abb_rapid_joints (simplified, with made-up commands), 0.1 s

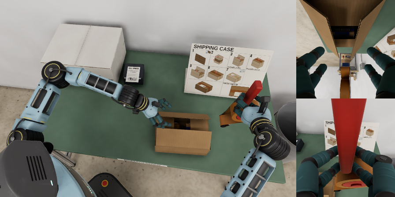R joints 104 40 -78 47 -62 58 -127, 734 -268 409, 70 57 -44, 64 -77 2, 15, tips 19 -15 130, 19 16 131, -19 16 131, -19 -15 130. L joints 107 30 -100 100 -94 45 116, 553 -48 231, 44 -53 -73, 77 64 0, 75, tips 19 46 131, 19 -45 132, -19 -45 131, -19 46 131. Torso joints 610. Base. Camera 229 -282 1062, 35 37 -86, 70 -72 -2
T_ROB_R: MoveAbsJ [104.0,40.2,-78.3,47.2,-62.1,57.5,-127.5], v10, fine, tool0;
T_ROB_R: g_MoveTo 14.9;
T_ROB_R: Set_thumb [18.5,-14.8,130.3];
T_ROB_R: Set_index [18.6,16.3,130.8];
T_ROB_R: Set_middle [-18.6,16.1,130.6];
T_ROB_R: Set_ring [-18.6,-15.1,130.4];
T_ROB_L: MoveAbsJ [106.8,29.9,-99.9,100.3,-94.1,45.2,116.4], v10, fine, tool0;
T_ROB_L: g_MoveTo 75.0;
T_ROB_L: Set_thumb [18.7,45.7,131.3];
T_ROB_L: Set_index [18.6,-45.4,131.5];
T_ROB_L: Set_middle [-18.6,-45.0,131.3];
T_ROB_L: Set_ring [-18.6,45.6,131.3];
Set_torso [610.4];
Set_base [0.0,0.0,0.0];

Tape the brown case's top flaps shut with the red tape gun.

T_ROB_R: MoveAbsJ [104.8,40.8,-78.9,49.9,-63.0,56.8,-125.5], v300, fine, tool0;
T_ROB_R: g_MoveTo 0.0;
T_ROB_R: Set_thumb [18.7,9.3,118.2];
T_ROB_R: Set_index [18.6,-22.7,103.8];
T_ROB_R: Set_middle [-18.6,-22.8,103.7];
T_ROB_R: Set_ring [-18.6,21.2,107.2];
T_ROB_L: MoveAbsJ [107.1,31.7,-99.9,102.1,-94.3,45.0,116.6], v300, fine, tool0;
T_ROB_L: g_MoveTo 75.2;
T_ROB_L: Set_thumb [18.7,45.8,131.5];
T_ROB_L: Set_index [18.6,-45.8,131.5];
T_ROB_L: Set_middle [-18.6,-45.5,131.6];
T_ROB_L: Set_ring [-18.6,46.0,131.6];
Set_base [6.3,-14.9,-1.0];
